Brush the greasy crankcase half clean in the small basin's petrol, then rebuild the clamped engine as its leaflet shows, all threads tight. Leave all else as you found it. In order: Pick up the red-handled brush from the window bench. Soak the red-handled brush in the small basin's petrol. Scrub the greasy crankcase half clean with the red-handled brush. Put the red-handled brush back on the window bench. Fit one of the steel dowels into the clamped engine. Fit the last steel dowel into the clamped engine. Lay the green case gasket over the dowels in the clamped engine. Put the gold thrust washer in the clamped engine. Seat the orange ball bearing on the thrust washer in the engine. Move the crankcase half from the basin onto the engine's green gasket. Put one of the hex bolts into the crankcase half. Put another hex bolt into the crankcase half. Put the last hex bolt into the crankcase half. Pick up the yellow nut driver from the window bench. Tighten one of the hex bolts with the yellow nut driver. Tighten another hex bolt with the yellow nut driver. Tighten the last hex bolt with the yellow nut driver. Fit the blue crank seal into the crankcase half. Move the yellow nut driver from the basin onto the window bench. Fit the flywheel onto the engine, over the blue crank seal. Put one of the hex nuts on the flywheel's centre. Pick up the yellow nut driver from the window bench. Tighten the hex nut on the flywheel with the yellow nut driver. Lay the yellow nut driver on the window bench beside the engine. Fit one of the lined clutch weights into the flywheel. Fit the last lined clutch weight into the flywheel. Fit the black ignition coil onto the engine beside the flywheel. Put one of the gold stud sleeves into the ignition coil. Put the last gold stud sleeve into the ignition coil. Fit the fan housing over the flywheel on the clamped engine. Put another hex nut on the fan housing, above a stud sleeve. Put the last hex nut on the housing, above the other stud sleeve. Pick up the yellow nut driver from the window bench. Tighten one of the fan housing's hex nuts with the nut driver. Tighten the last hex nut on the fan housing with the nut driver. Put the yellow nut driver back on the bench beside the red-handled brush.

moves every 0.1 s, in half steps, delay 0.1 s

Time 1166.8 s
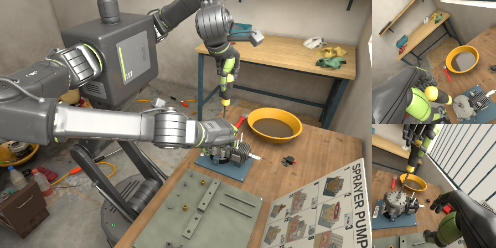C537 R520607372518594530583469546046t515516624i523577625m506577625r490540566l478539559e421551333 L531583414501600500451501413046t515484624i521423625m504423625r487422621l473420610e520525466

hold
L502500504
L499500506
hold
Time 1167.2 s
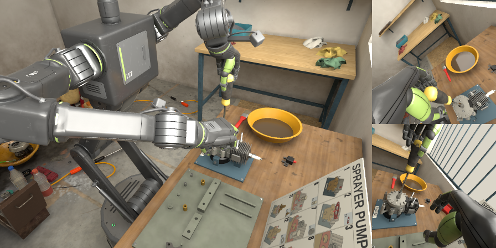C537 R521607372518594530583469546046t515516624i523577625m506577625r490540566l478539559e421551333 L532583413501600500451500413046t515484624i521423625m504423625r487422621l473420610e520525466

hold
Lt500499500i500501500m500501500r500501500l500499500
Lt500495500i500505500m500505500r500505500l500503500
hold
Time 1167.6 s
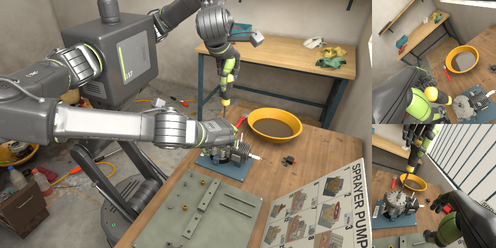C537 R520607372518594530583469546046t515516624i523577625m506577625r490540566l478539559e421551333 L531583414501600500451500413045t515483624i521423625m504424625r487423621l473420610e520525467

Lt500496500i500505500m500504500r500504500
Lt500497500i500505500m500504500r500504500l500503500
Lt500497500i500505500m500504500r500504500
Lt500497500i500505500m500504500r500504500l500503500
